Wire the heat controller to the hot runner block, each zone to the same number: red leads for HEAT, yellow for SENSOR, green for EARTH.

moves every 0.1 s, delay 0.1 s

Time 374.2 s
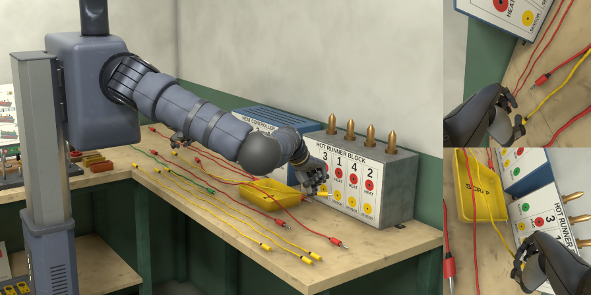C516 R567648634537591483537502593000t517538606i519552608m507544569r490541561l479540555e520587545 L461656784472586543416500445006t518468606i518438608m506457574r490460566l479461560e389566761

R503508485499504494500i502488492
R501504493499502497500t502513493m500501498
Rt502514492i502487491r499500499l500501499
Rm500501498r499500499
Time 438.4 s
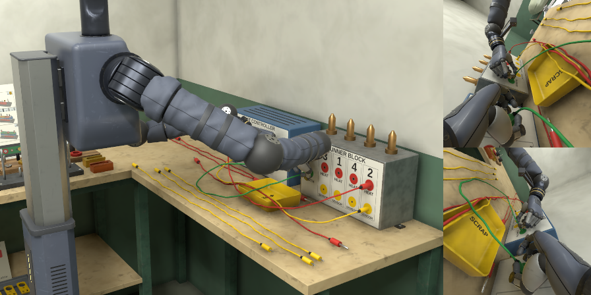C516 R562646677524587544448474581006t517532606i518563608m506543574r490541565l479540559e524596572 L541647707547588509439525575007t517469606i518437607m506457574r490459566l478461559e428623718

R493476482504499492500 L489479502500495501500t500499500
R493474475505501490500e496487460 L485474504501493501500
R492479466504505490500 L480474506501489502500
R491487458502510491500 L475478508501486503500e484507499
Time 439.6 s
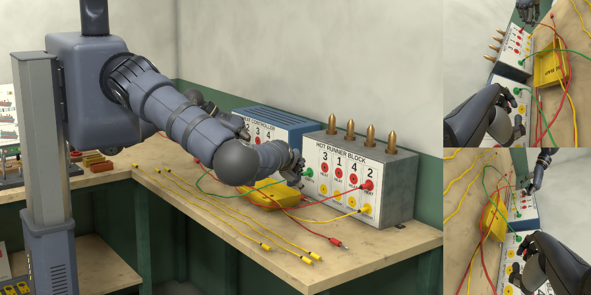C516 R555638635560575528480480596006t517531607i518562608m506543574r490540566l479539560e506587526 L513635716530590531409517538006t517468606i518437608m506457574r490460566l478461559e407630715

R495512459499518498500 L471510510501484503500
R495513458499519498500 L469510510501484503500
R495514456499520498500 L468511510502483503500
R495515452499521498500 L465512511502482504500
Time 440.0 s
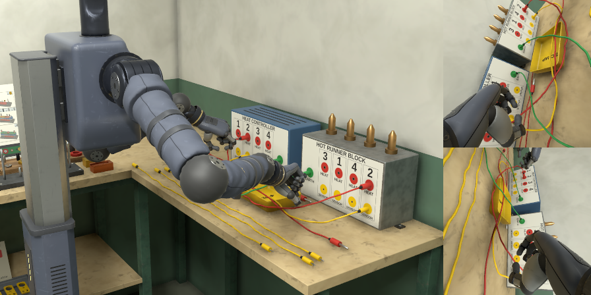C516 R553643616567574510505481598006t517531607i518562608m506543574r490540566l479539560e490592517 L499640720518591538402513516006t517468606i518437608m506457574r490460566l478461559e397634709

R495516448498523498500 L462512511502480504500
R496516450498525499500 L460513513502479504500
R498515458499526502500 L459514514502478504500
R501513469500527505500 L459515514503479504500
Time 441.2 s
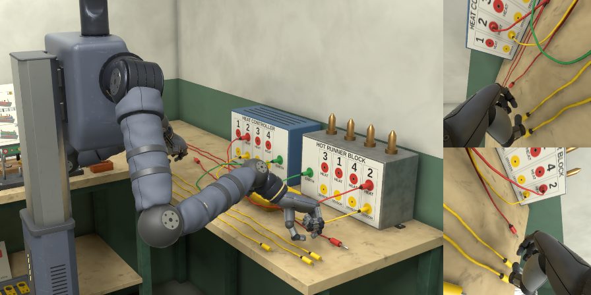C516 R556657583524585453591497541006t517531607i518562608m506543574r490540566l479539560e469624537 L456656739468586539424500436006t517468606i518437608m506457574r490460566l478461559e378636688

R501501500500503501500 L498501502
hold
R500499500500500500500
hold
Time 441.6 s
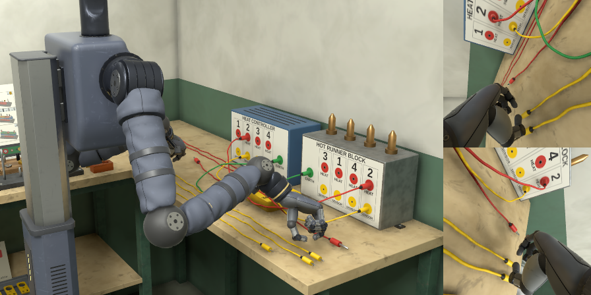C516 R556657583518586452594500535006t517531607i518562608m506543574r490540566l479539560e470626540 L454657741465586538427500432006t517468606i518437608m506457574r490460566l478461559e378636688

R500501500 L501502500
R500505499 L500505500500499501500
R500509499 L500509499
R500513499499500500500 L500513499
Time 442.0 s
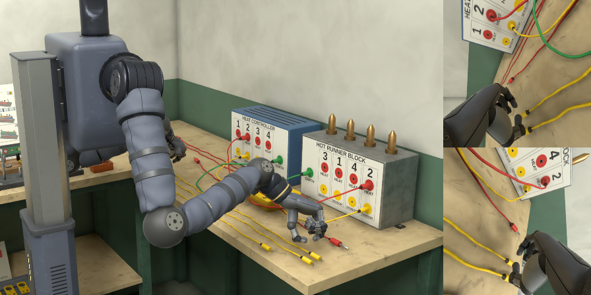C516 R556659583518586452594500535006t517531607i518562608m506543574r490540566l479539560e470626540 L454658741464586538427500432006t517468606i518437608m506457574r490460566l478461559e378636688

R499516499499501500500 L500516499
R498516500 L500516499
R499512500 L500513499500499500500
R500508499 L500508500
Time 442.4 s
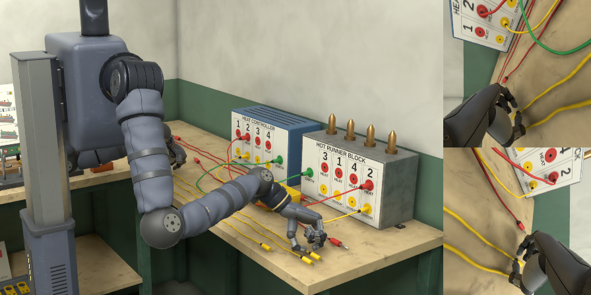C516 R556665583518586451594500534006t517531607i518562608m506543574r490540566l479539560e468627541 L454665741464586537427499431006t517468606i518437608m506457574r490460566l478461559e377636686

R500504500 L500504500
hold
hold
hold
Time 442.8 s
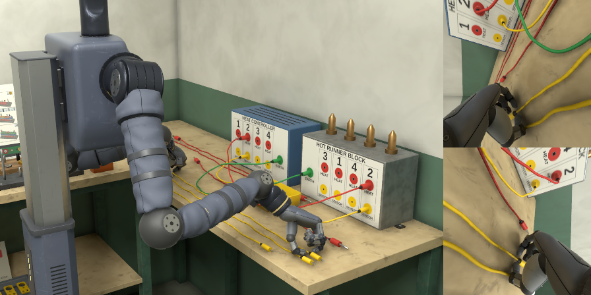C516 R556667583518586451594500534006t517531607i518562608m506543574r490540566l479539560e468627541 L454666741464585537428499431006t517468606i518437608m506457574r490460566l478461559e377636686

hold
hold
Rt500505500i500495500 Lt500496500i500505500
hold
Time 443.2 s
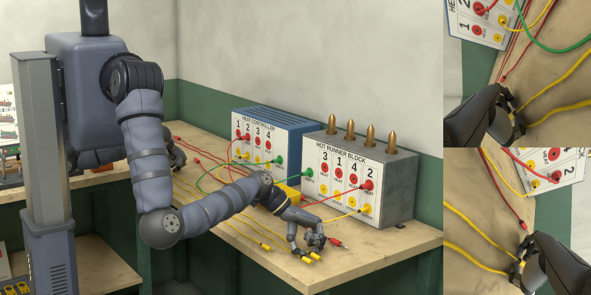C516 R556666583518586451594500534006t517532607i518562608m506543574r490540566l479539560e468627541 L454666741464585537428499431006t517468606i518437608m506457574r490460566l478461559e377636686

Ri500495500 Li501505500
Ri501494500 Lt500498500i501505500
Rt500501499 Li501505500
Rt500501499i501494499 Lt500498500i500505500
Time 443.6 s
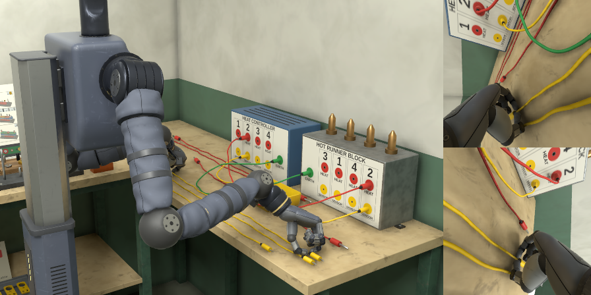C516 R556666583518586451594500534000t517536607i519555609m506543574r490540566l479539560e468627541 L454666741464585537428499431000t517464607i519445608m506457574r490460566l478461559e377636686

Rt500503499i500499499 Lt500497500i500505500
Rt500499500i500499499 Li499500500
Rt502512493i503488492m500500499r500501498l500500498 Lt501494496i502507496r500500499
Rt503522485i505478483m500500497r500500497l501500497 Lt502482488i504518487m500500497r500500498l501500498
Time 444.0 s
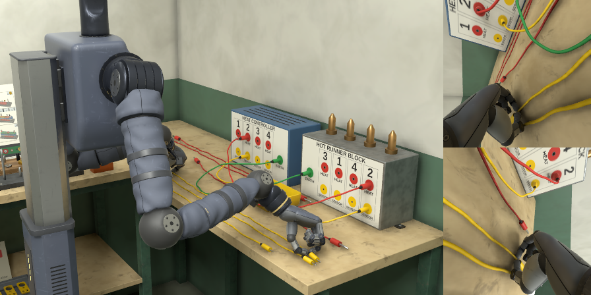C516 R556666583518586451594500534000t517536606i519554608m506543574r490540566l479539560e468627541 L454666741464586537428499431000t517463607i519446609m506457574r490460566l478461559e377636686

Rt504525482i506476480 Lt505473478i507526477r500500497
Rt503520487i505480485m500500497r500500497l501501497 Lt505473478i506525477m500500497r500500497l501500497
Rt502516490i503484489m500500497r500500497 Lt504476482i505522481m500500497r500500497
Rt502514492i503486491m500500497l501500498 Lt503480486i504519485m500500497r500500497l501500498
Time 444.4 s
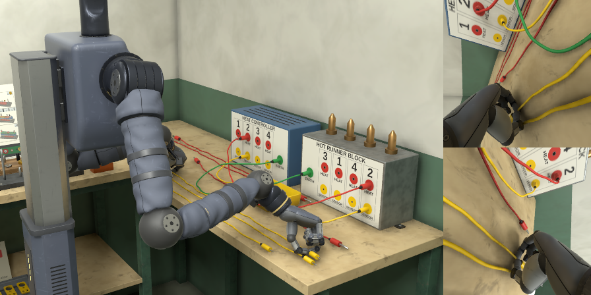C516 R556667583518586451594500534000t518538605i519552608m506543570r491540562l479539556e468627541 L454666741464586537428499431000t518460605i519449607m506457571r490460563l479460557e377636686

R500500500m500500497r500500497l500500498 Lt502483490i503516489m500500497r500500497l500500498
Ri503485490m500500497l500500498 Lt502486492i503513491m500500497r500500497l500500498
Rm500500497r499500497l500500498 Li503514491m500500497r500500497l500500498
R500499500m500500497r499501498l500501498 L500499500t502485491i503515490m500500497l500499498
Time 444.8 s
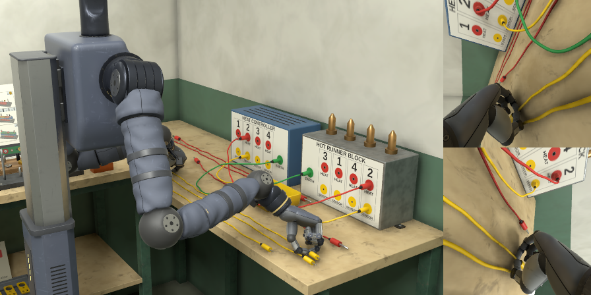C516 R556667583518586451594500534000t518538606i519552608m506543566r491540559l479540553e468627541 L454666741464586537428499431000t517461606i519449608m506456567r491460559l479460554e377636686

R500496501500499500500 L501496500500501500500m500500497r499499498l500499498
R501491503500497500500t502515491m500501498r500501499l500501499 L502493501500502501500m500499498
R502484508500493501500r500501499l500501499 L505489502499505501500i503515489m500499498r500499499l500499499
R503476515500488501500m500501499 L509484504498509502500m500499499r500498499l500499499
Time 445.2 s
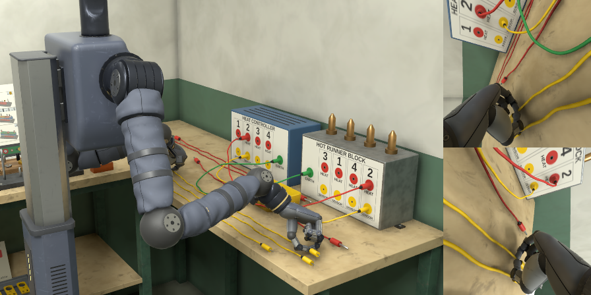C516 R556664584519586452593500537000t518538606i519552608m506544563r490541557l478541552e468627541 L455664741464585538426499433000t517461606i519449608m506456563r490460557l479459552e378636687

R504470523501482501500r500501499l500501499 L514481506497513503500
R506464529501477501500r500502499 L517480507496516504500
R507461532501474502500 L519481507496519504500r500499499
R507461533501473502500t503518489i504482487 L520485507496520503500
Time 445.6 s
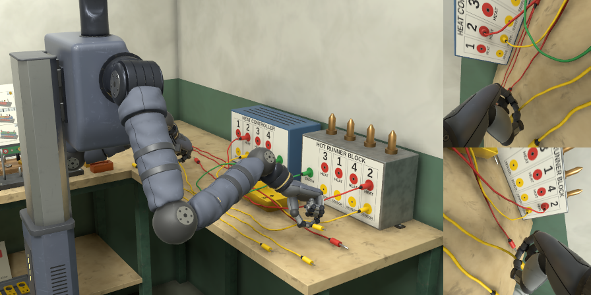C516 R559650594531586460578501562000t518538606i519552608m506545563r490543556l478542551e476622537 L461656744468586541414492450000t518461606i520450608m506455563r490458556l478458551e381636695

R507462533501472502500t503521486i505480484 L519489506495520502500t502483489i503516488
R507463533501472502500 L518493506495520501500t503480487i504518485
R508468534501472502500t503522485i505479483r500500501l500500501 L518496505496520500500t503478485i504519483
R509476534501472502500m500500501 L518498505496520500500i505520483r499500500
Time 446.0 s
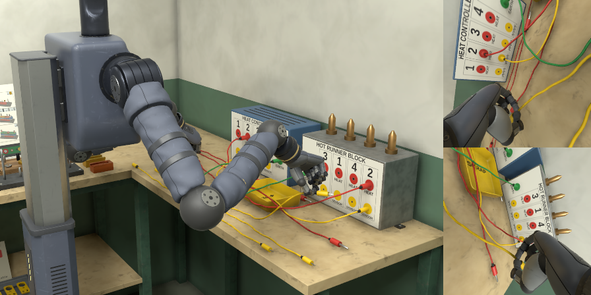C516 R562634610542587475546503588000t518538606i519552608m506545563r490543556l478542551e490613535 L470652746478587543403487478000t518461606i519449608m506455563r490457556l478458551e384633707

R509485533501472502500t503523484i505478482r500499501l501499501 L519498506495520500500t503480487i504519485m500500501r500500501l500500501
R509493533502471502500t504523484m500500502 L519498506495520500500t503483489i504516487m500500502r500500502
R509499533502472502500t504524483i506477481 L518499505496520499500t502485491i503514490m500501503r500500502l501501502
R509502532501473502500i506477480 L517499504497521498500t502488493i503511492m500501503r500501503l501501502
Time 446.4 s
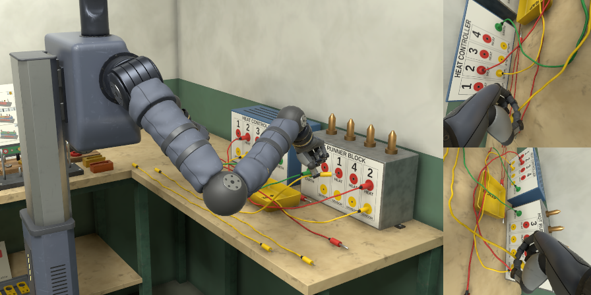C516 R566629627546589497501502600000t518538606i519552608m506545565r490542557l479541552e505606541 L480652749493590542402486513000t517461606i519449608m506456565r490458557l478459552e386628720

R508506529501476502500t504525482 L516499504498521497500t501491495i502509494m500501503l501501502
R507512525501479501500t504525481i506476479 L516500504498520496500t501492496i502508495m500500503r500501502l500501502
R505519519501483501500 L516501504498520496500r500500502
R504525514501488501500t504526480i506475478m500500499 L516501504498520496500t501491495i502509494m500500502l500500501
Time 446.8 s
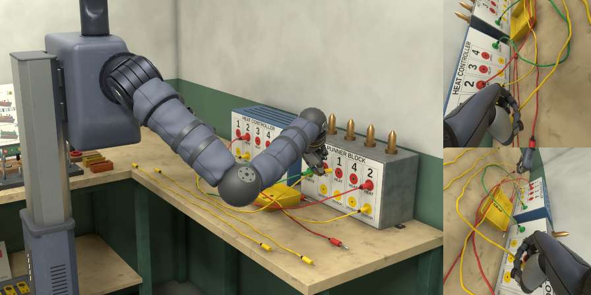C516 R569632637543590511472501596000t518539606i519552608m506545565r490542557l479541552e510606549 L487652750508591540408491539000t517461607i519449608m506457568r490459560l478460555e387624726

R503529510501491500500 L516501504498520495500t501490494i502510493r500500501
R502531509501492500500t504523483i506478481m500500498r499501498l500501499 L517502504499521495500
R502531508500493500500t503519487i505481485m500501497l500501498 L517504504500520496500t501489494
R502529508500494500500t502515491i503484489 L515506505500518497500t501488493i502511492
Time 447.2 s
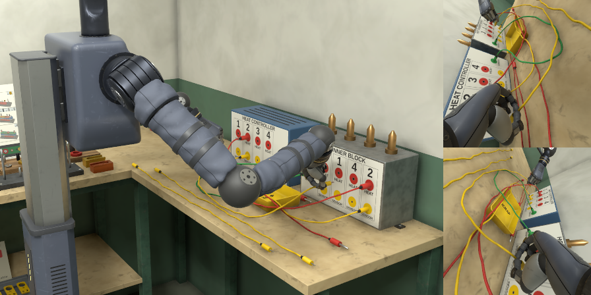C516 R570645642540590518459500591000t518539606i519552608m506545563r490543556l478542551e511609555 L495652752525591533424497565000t518461606i520449608m506457569r490459561l478460555e391620732

R502524506500495500500m500500499 L513506504499515497500i502512492
R501518504500496500500m500500501 L510505503500512498500t501487492i502512491m500500499r500500499
R501511502500497500500l500500501 L506504502500508498500t502487492i503513491m500499498r500500498l501500499
R500505502 L502502500500503499500t502486491i503513490m500500497l500499498
